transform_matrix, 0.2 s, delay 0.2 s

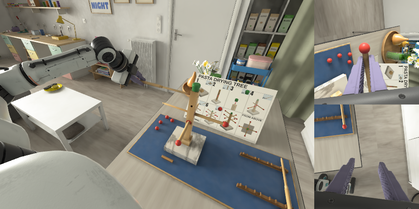R 393 -290 343, 24 0 -97, 0 -100 0, 54. L 505 540 325, 68 19 -71, 68 20 70, 12. Base. Head 45 36. Camera 132 62 625, 57 57 -59, 71 -71 0
right matrix: 0.970 -0.001 0.242 0.393 -0.002 -1.000 0.001 -0.290 0.242 -0.002 -0.970 0.343; gripper: 0.054
left matrix: -0.272 0.683 0.678 0.505 0.962 0.197 0.187 0.540 -0.006 0.704 -0.711 0.325; gripper: 0.012
base: 0.000 0.000 0.000
head: 0.787 0.627

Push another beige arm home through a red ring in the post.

right matrix: 0.970 -0.001 0.243 0.393 -0.002 -1.000 0.002 -0.290 0.243 -0.002 -0.970 0.343
left matrix: -0.272 0.682 0.678 0.510 0.962 0.198 0.187 0.523 -0.007 0.704 -0.711 0.324; gripper: 0.000
head: 0.788 0.629
